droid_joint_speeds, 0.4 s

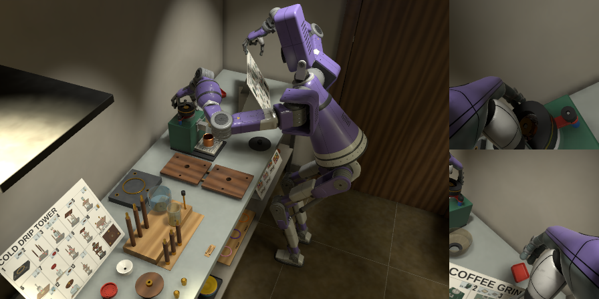R joints 150 73 -77 124 95 -92 44, 422 -250 384, 0 0 -100, 99 15 0, 61, tips 15 9 125, 24 84 125, 7 85 126, -10 41 66. L joints 112 38 -67 96 52 -90 60, 622 152 229, 0 0 -100, -99 -15 0, 96, tips 15 9 124, 24 -102 126, 6 -102 125, -10 -40 66. Torso joints 368. Base. Camera -195 1593 1313, 30 -71 -64, -92 -39 1

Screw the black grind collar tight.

[0.00, 0.00, 0.00, 0.00, 0.00, 0.00, 0.00, 0.37, 0.000, 0.000, 0.000, 0.000, 0.000, 0.000, 0.000, 0.000, 0.000, 0.000, 0.000, 0.000, 0.28, -0.57, -0.37, -0.62, -0.06, -0.95, 1.72, 0.00, 0.000, 0.000, 0.000, 0.000, 0.000, 0.000, 0.000, 0.000, 0.000, 0.000, 0.000, 0.000, 0.000, 0.000, 0.000, 0.000]
